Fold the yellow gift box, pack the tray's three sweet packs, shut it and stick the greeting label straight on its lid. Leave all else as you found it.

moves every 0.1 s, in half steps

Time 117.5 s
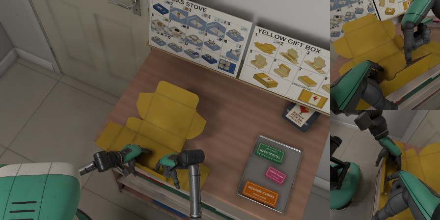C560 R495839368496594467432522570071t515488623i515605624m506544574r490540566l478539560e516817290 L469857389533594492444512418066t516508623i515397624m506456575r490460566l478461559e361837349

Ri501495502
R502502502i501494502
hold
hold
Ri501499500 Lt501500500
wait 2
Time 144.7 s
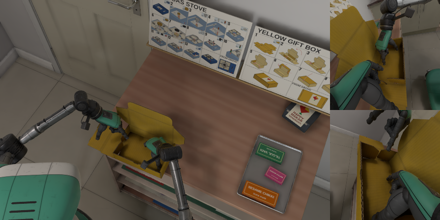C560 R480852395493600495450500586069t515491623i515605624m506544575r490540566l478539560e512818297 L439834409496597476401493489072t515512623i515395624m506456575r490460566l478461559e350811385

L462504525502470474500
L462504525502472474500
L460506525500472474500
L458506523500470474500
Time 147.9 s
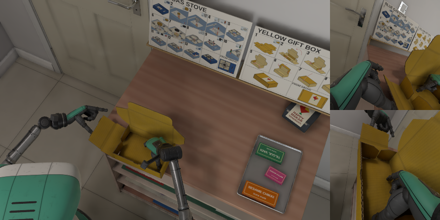C560 R480852395493600495449500586069t515491623i515605624m506544575r490540566l478539560e512818297 L424841430584545470462510408072t515513623i515394624m506456575r490460566l478461559e328826351

L540486507466512502500t502498500
L543488493465514510500
L545490487465514514500t501498500
L545490487467512514500t502499500
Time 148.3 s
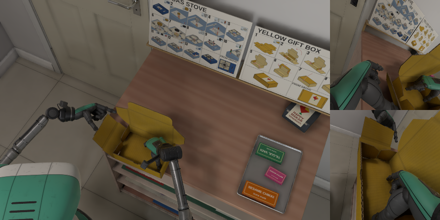C560 R480852395493600495449500586069t516491623i515605624m506544575r490540566l478539560e512818297 L432839428579539452454486412071t516511623i515394624m506456575r490460566l478461559e332823362

L545492489467512514500
L547492489469512514500t502498500
L549494485469506512500t502497501
L549496483471500510500t503497501
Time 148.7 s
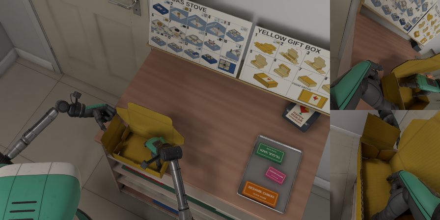C560 R480852395493600495449500586069t516491623i515605624m506544575r490540566l478539560e512818297 L441837425573533440451463421070t517510623i515394624m506456575r490460566l478461559e338821371

L549498481473498510500
L545498483477494510500t500498500
L533500486489484511500t499498500
L523500490501474512500
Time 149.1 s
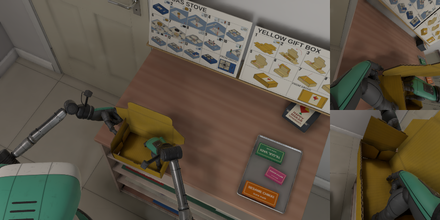C560 R480852395492600495449500586069t516491623i515605624m506544575r490540566l478539560e512818297 L449837422575531442460451423068t517509623i515394624m506456575r490460566l478461559e342820373

L517502489507468515500
L517500489509468513500t499498500
L515504491514476507500
L515508491518482501500
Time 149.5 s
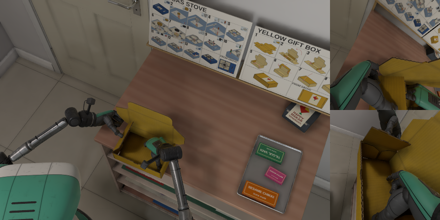C560 R480852395493600495449500586069t516491623i515605624m506544575r490540566l478539560e512818297 L452837420582540459478456413068t516509623i515394624m506456575r490460566l478461559e339821371

L513512491522486502500
L513512489522488502500
L509512487522490498500
L505512484524494496500t498499501
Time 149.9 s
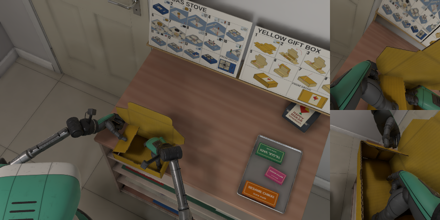C560 R480852395492600495449500586069t516491623i515605624m506544575r490540566l478539560e512818297 L454839418585545472485470406066t518507623i515394624m506456575r490460566l478461559e338824366

L503514486524496494500t497500500
Rt500502500 L503516488525498492500t496500500
L505520488527502484500
L503522490525506480500t495500500
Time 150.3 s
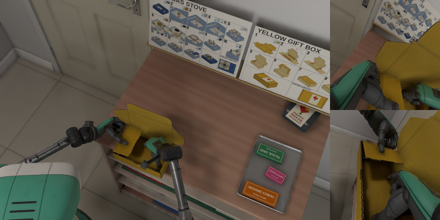C560 R480852395492600495449500586069t516491623i515605624m506544575r490540566l478539560e512818297 L454841416589542479483489402066t518506624i515393623m506456575r490460566l478461559e336826360

Rt500502501 L503518492517504487500
Lt494500500
L502506498t494501499i500502501
hold
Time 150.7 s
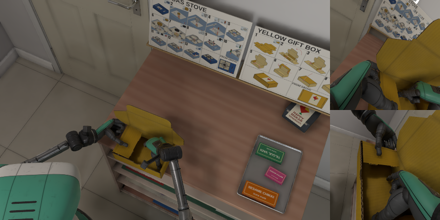C560 R480852395492600495450500586068t515491623i515605624m506544575r490540566l478539560e512818297 L454842415590539480481494402065t516505624i515393623m506456575r490460566l478461559e334827358

Li501503501
Rt500501500 L502506500
hold
hold
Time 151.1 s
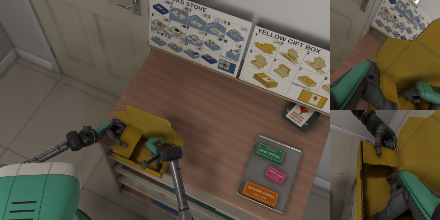C560 R480852395492600495450500586068t515491623i515605624m506544575r490540566l478539560e512818297 L454842415590539481481494402064t516505623i516395624m506456575r490460566l478461559e334827358

Lm500500499
hold
hold
R499478490488502497500
R495434490482504499500 Lm500500501
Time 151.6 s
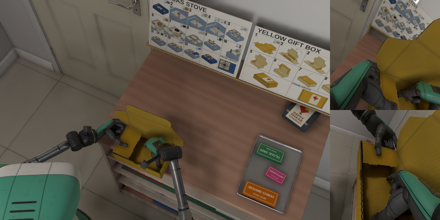C560 R479851395493599493450502587066t515491623i516600625m506544575r490540566l478539560e513818297 L454842415590539480481494402065t515506623i516395624m506456574r490460566l478461559e334827357

R494396494482506501500t500498500 Lt497500500i499500500
R492392495486508501500t500497500i499509498 L500502500
R486422493496516506500t500497500i499513497l501500500 Li500500499
R481458491503526510500i499511497 Li500501500
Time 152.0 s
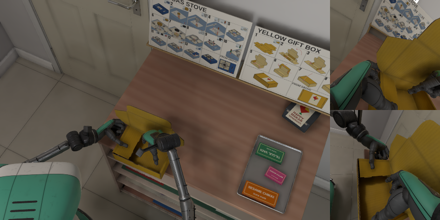C560 R477832393490598486456509589069t515488623i516601625m506544575r490540566l478539560e515813304 L454842415590539480481494402066t515507623i515395624m506456575r490460566l478461559e335827357

R479482490507534513500 Lt498500500
R474490494509534513500 Li500499500
R468500500509534511500
R464508503509534511500 L500502500
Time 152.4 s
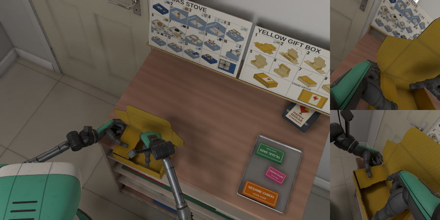C560 R472829392479598495478500598072t515488623i516605624m506544575r490540566l479539560e513817298 L454843415590540480481494402066t516507623i515395623m506456575r490460566l478461559e335827357

R464514505509534511500
R465518508509534513500
R465520508509532513500
R465522510509532511500
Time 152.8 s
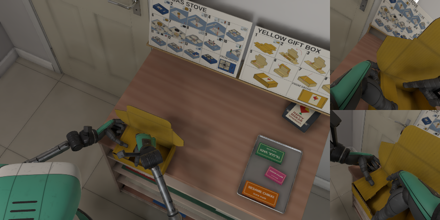C560 R464832394471595507502493600072t515488623i516605624m506544575r490540566l479539560e508823294 L454843415590540480481494402066t516507623i515395623m506456575r490460566l478461559e335827357

R465520510509534511500
R467520510509532511500
R480526505501520510500
R492532499493508510500
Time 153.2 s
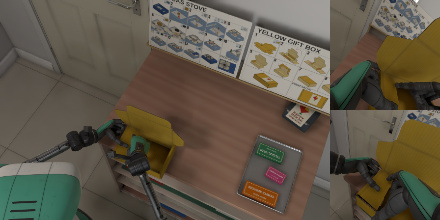C560 R458837396466593518523490597072t515488623i516605624m506544575r490540566l479539560e500829292 L454843415590540480481494402066t516507624i515395623m506456575r490460566l478461559e335827357

R498534496489500507500
R498536496489500507500 L502500500500502498500
R494536496492500503500 L504498500490506495500
R492540495i499499500 L504494500480512493500
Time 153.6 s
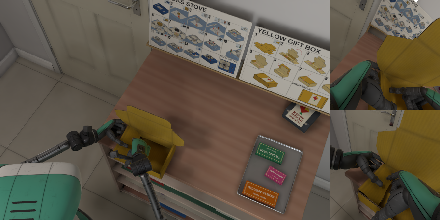C560 R458843395462592512524497597073t515488623i516607623m506544575r490540566l479539560e499830290 L455843415590538478479492402066t514507623i515395623m506456574r490460566l478461559e334826359

R484538501i499498501 L506494500477514490500t500504500
R478534504 L506494502478514492500t501505500e486456557
R473528510 L506496502486508495500
R471520512i500497501 L504498500494504498500t501502499
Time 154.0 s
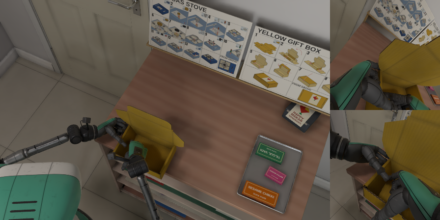C560 R454849396463592512524497597075t516486622i514607623m506544575r490540566l479539560e496831290 L455841416589529466471480406071t514511623i515395623m506456574r490460566l478461559e331818369

R471514514t499503501i501497501 L502502498t501501500
R469506512i505497502 Lm500501501
R467502512
R467500512i508496503
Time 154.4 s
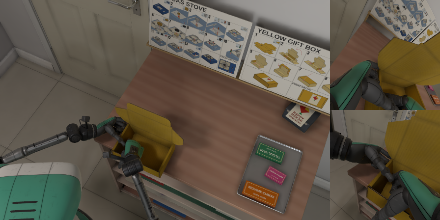C560 R450850398464592514527496596073t515487623i510606623m506544575r490540566l479539560e493832293 L454841417589529466471479407072t515512623i515395623m506456571r490460566l478461559e331817370

R473500508
R482500505t500502501i510497503
R490502501498492502500
R492500501i510496503 Lm499500504
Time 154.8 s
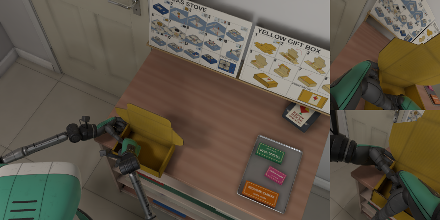C560 R448850399463592513526497596073t515487623i513606623m506544575r490540566l479539560e492833294 L454841417589529466471479407072t515512623i515395623m506456571r490460566l478461559e331817370

L507504490510500495500m499500505
Ri509496502 L507508488521500491500
L507514488527500488500m500500505
Ri510496502 L509514489529500488500m500500506
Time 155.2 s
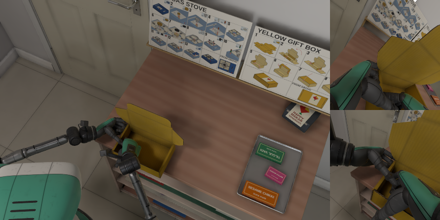C560 R448850399463592512526498596072t515487623i513606623m506544575r490540566l479539560e492833294 L454842416591528469470492405072t515512623i515394623m505456572r490460566l478461559e330817369

L509516491529500488500
L509518491527500488500m501500507
Rt500503501 L509518491519500491500t491499500i502501501
Ri510495503 Lt486499500i503501501
